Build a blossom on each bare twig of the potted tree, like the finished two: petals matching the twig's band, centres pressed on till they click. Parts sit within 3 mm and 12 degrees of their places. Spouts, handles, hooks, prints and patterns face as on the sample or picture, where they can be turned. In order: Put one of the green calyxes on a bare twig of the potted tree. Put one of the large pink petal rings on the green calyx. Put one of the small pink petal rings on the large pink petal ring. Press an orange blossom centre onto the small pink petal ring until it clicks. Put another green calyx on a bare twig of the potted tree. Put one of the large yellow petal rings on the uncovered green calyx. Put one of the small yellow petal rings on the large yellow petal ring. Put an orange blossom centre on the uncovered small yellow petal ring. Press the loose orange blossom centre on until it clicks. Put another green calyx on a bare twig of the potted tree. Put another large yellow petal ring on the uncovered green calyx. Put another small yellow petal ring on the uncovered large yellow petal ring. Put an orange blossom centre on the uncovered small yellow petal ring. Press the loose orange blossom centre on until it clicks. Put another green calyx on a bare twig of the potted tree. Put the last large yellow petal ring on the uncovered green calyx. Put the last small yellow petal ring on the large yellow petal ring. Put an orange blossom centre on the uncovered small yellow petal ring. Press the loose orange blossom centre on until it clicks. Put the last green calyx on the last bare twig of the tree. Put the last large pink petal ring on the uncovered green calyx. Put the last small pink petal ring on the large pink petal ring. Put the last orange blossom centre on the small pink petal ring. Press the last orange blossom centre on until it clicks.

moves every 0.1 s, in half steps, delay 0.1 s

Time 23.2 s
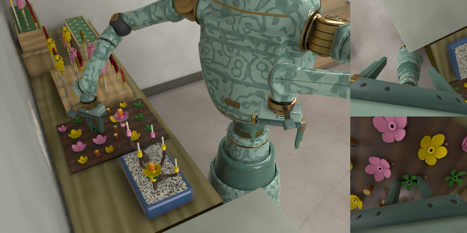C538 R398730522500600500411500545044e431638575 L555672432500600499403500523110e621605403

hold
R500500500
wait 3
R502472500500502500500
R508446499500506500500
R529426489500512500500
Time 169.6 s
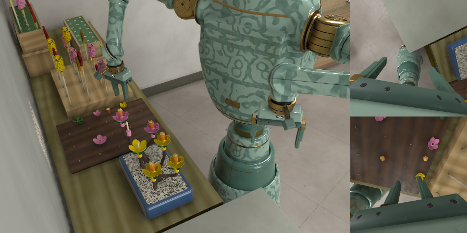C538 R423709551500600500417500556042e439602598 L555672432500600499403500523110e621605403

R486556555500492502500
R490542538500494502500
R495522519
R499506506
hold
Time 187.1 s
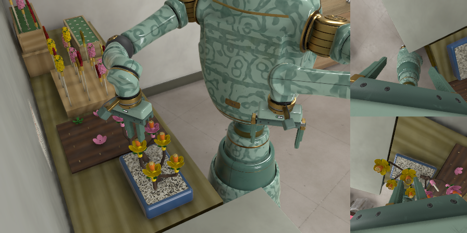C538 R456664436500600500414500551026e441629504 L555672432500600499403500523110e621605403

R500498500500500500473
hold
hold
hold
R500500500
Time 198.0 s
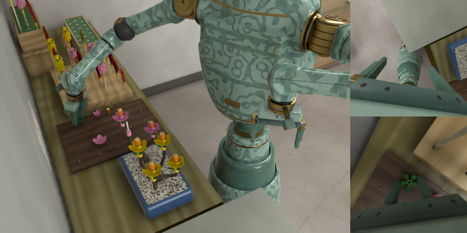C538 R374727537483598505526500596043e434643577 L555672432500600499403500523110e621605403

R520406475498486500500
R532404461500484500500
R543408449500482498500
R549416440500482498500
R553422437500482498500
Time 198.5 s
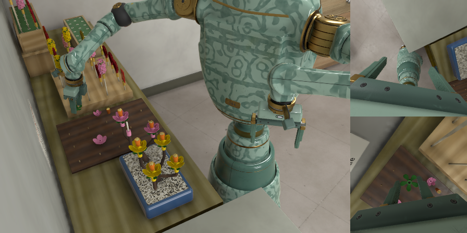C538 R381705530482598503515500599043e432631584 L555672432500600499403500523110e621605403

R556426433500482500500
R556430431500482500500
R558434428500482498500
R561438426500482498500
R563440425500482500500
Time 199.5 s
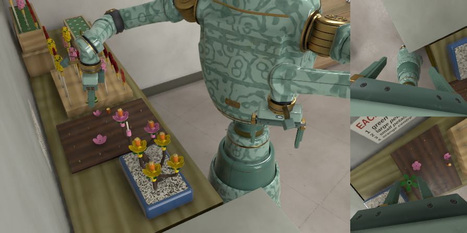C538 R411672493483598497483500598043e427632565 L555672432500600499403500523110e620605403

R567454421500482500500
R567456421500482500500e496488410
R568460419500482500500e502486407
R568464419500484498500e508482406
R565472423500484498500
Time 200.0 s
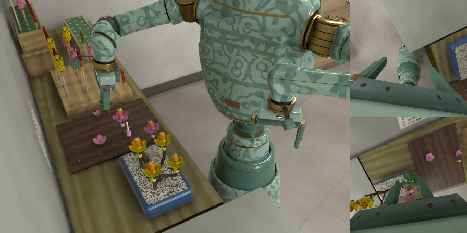C538 R429660472483598494467500594043e425629543 L555672432500600499403501523110e620605403

R562482430500484500500e513474425
R548498446498488500500
R533510463498492500500
R516510483
R505504495
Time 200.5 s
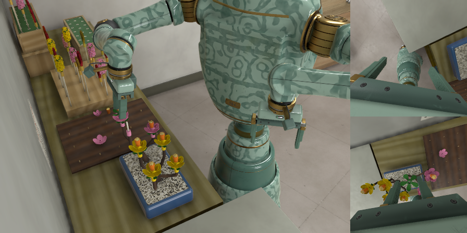C538 R442657456484598493456500590043e428625525 L555672432500600499403500523110e620605403

hold
hold
R509508503
R517516505
R517520505500498500500
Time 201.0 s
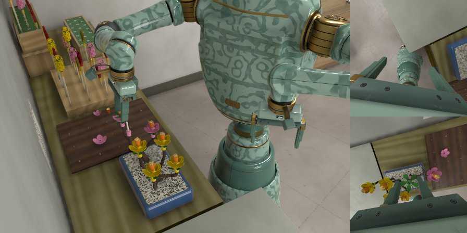C538 R443659455484598492456500590043e429625524 L555672432500600499403500523110e621605403

R510520502
R504518501
R500514502
R500510502
R500512502
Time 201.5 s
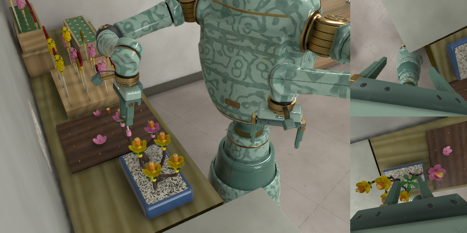C538 R446664456484598492455500589043e429629525 L555672432500600499403500523110e621605403

R500520500
R500528500
R500532500
R502530502
R502524502e507526503
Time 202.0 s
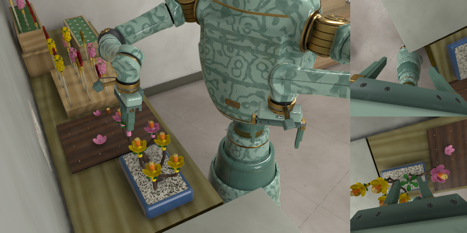C538 R446669456484598492455500589043e430633526 L555672432500600499403500523110e621605403

R500516500500500500509
R500510500
hold
hold
hold
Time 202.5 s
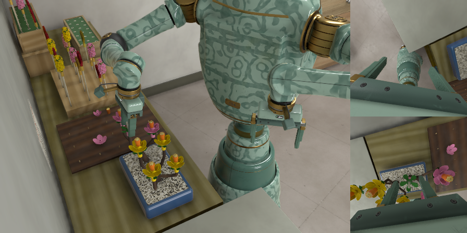C538 R446674456484598492455500589052e431637526 L555672432500600499403500523110e621605403

R500472502500500500508
R496444503
R483424511500502498500
R465426522501504496500
R437454538503506495500e482472541
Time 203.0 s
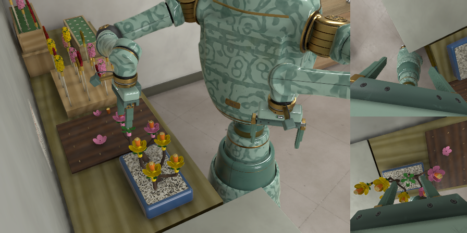C538 R444662457485599492456500590060e429629526 L555672432500600499403500523110e621605403

R419492551503506495500e486504557
R414524558503506495500
R416540559501506496500
R424550560501504496500
R428558560501504496500
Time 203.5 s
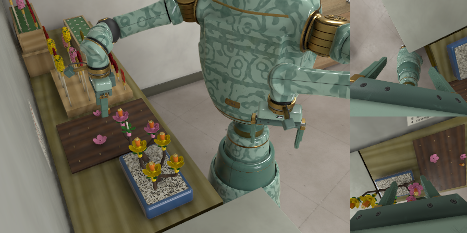C538 R423664471489599495461500592060e425629541 L555672432500600499403500523110e621605403

R436566558503506495500e509538555
R442572557503506495500
R450578556501504496500
R456582555501504496500
R464588556501506496500
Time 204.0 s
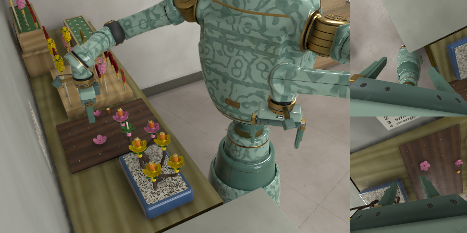C538 R408682485494600497464500593060e427638555 L555672432500600499403500523110e621605403

R474590555501506496500
R484594553502506498500
R492594552502506498500
R499590547501504496500
R506584542501504496500
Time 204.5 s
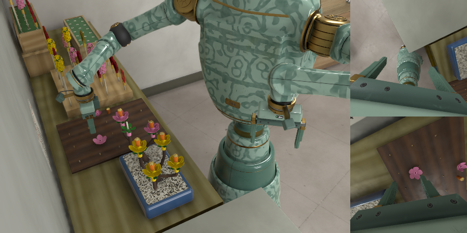C538 R402707499498600499469500595060e431645565 L555672432500600499403500523110e621605403

R509568533
R510548523500502498500
R506526511500502498500
hold
R502500502
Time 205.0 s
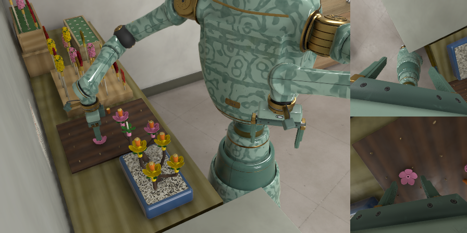C538 R404720505500600500471500596060e434649569 L555672432500600499403500523110e621605403

hold
hold
R500518500
R500534498
R502540498
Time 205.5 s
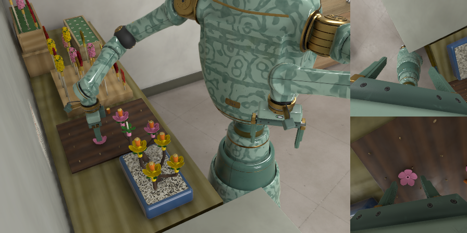C538 R404723506500600500471500596060e435649569 L555672432500600499403500523110e621605403

R500532500
R500518502
hold
hold
R500498500500500500497
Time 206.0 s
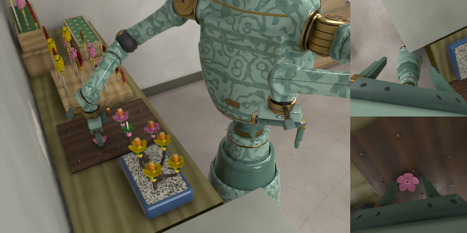C538 R404728505500600500471500596060e436653567 L555672432500600499403500523110e621605403

hold
R502500500500500500497
R502500500
R502500500500500500497
R500498500
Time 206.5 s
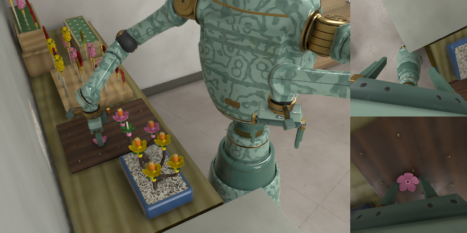C538 R404728505500600500471500596052e436653567 L555672432500600499403500523110e621605403

R500498500500500500497
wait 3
R500472500500498500500
R500440498
R502412490500498502500
R507396479500496500500
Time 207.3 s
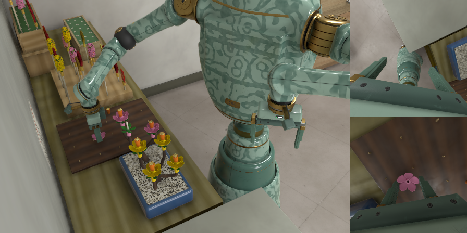C538 R404720505500600500470500595052e435650568 L555672432500600499403500523110e621605403

R511392466500494500500
R515394453500494500500
R520400444500494500500
R523404438e484484446
R524408434502496498500
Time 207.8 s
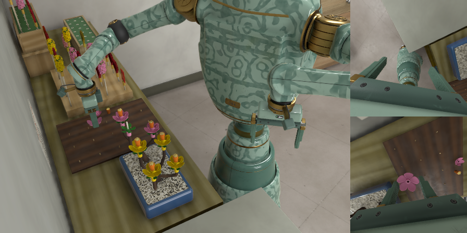C538 R408694494499600499466500594052e430641565 L555672432500600499403500523110e620605403

R528412431502494498500
R531416428500494500500
R537420425500494500500
R541424423500494500500
R547426422
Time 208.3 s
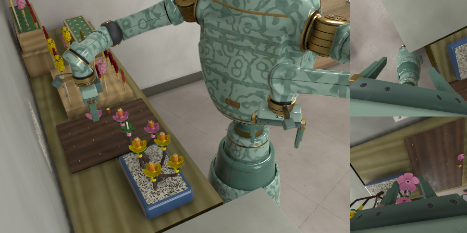C538 R416672475500600500461500592052e426634547 L555672432500600499403501523110e620605403

R555434425500496500500
R564442427500494500500e510464424
R574460442500494500500e513476437
R580478457e513486451
R572496479498496498500
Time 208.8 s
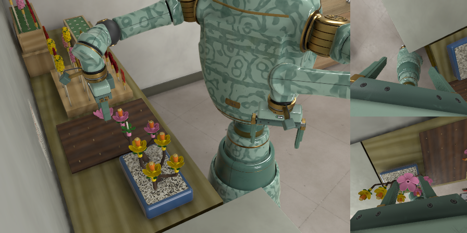C538 R432658457499600500457499591052e428624527 L555672432500600499403500523110e620605403

R554508498
R529510506
R511504504500500500500
hold
R500500500
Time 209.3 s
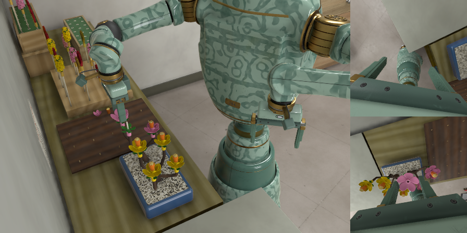C538 R442659456500600500456500590052e429625524 L555672432500600499403500523110e621605403

hold
R512504502
R523510505
R523512505
R514510502
R506510501
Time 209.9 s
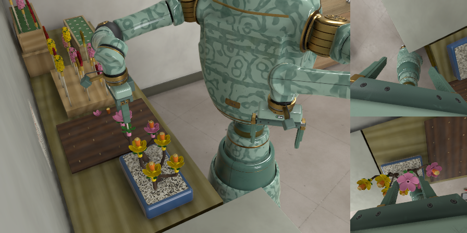C538 R445661457500600500456500590052e429625524 L555672432500600499403500523110e621605403

R502510502
R500510502
R500512500
R500522500
R500532500
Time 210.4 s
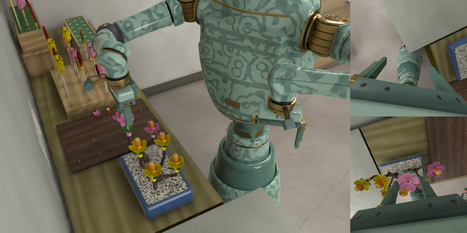C538 R446664457500600500456500590052e429627524 L555672432500600499403500523110e621605403

R500530502
R500522502500500500509e506524501
R500512500e504516499
hold
hold
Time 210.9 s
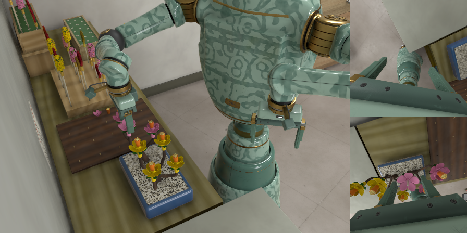C538 R446670457500600500456500590061e430633525 L555672432500600499403500523110e621605403

hold
hold
R500472502500498500500
R497446509500494498500
R481436533502488498500
R466448566504482497481
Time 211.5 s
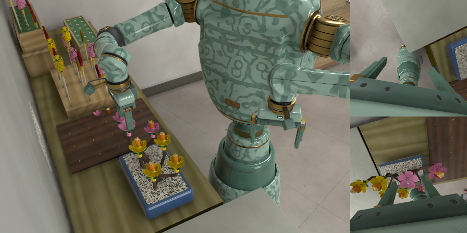C538 R445665457500600500455501589061e429629525 L555672432500600499403500523110e621605403

R453470588503478495500e478488580
R446494597501478496500
R445512600503478495500
R444522598504478497500
R446528597504478497500
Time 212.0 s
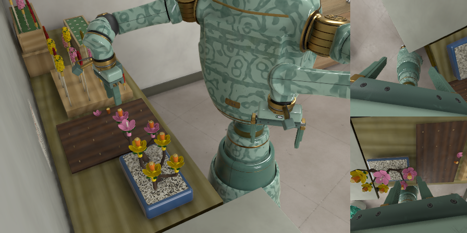C538 R434659478503600502439501580042e424625545 L555672432500600499403500523110e621605403

R446534597504478497500e510518592
R448538595504478497500
R449544591504480497500
R449548591504480497500
R451552589504478497500
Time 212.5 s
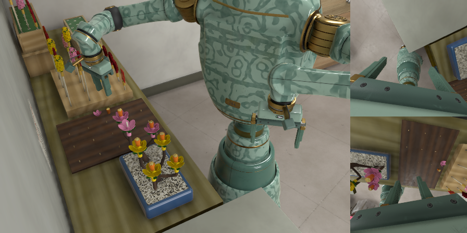C538 R420668502505600505425501566042e427629569 L555672432500600500403500523110e621605403

R451556589504478497500
R454558584504478499500
R456562582504478499500
R457568577504478499500
R457574575504478499500
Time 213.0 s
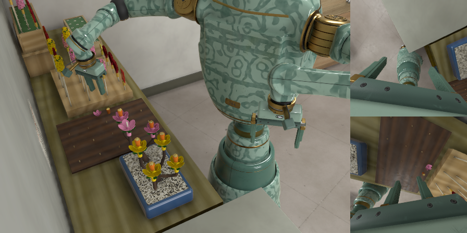C538 R407683525506599509414500551042e432625586 L555672432500600499403500523110e621605403

R460578571504478499500
R464582566504478499500
R467586560504478499500
R473588551504480499500
R480584540502482500500
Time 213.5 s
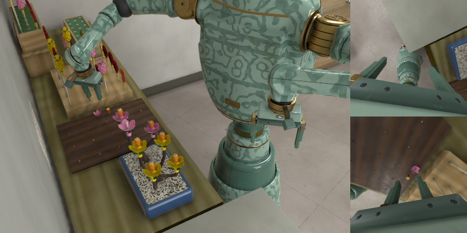C538 R397704542505599514406500533042e434626590 L555672432500600499403500523110e621605403

R486572526502484500500
R492554515502488502500
R497528507
R500508502500498500500
hold
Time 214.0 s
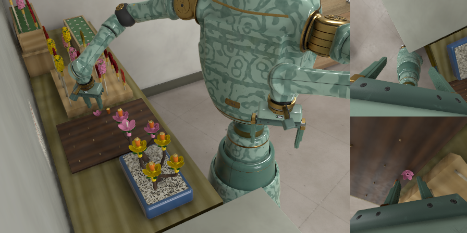C538 R393720549504598517402500522042e435634588 L555672432500600499403500523110e621605403

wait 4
R500498498
hold
hold
hold
R500518500
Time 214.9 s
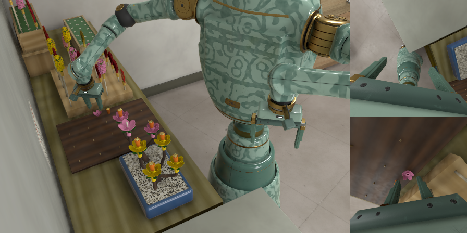C538 R393720549504598517402500521042e435635587 L555672432500600499403500523110e621605403

R500536500
R502542500e508536489
R500532500500498502500
R502518500
hold
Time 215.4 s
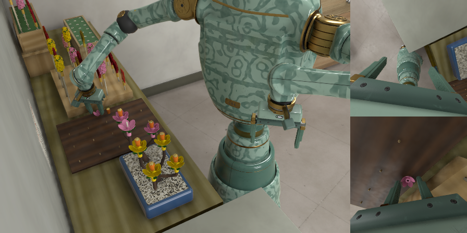C538 R393728549504598517402500521042e437641585 L555672432500600499403500523110e621605403

R500500500
R500500500500500500497
hold
R500498500500500500497
hold
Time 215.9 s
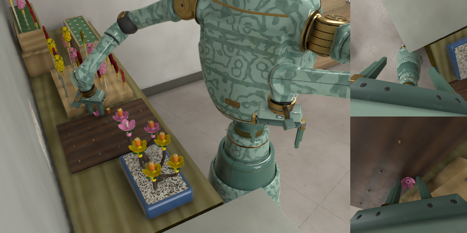C538 R393728549503598517402500521036e437641585 L555672432500600499403500523110e621605403

R500498502500500500497
hold
R500500500500500500497
hold
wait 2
R502472500
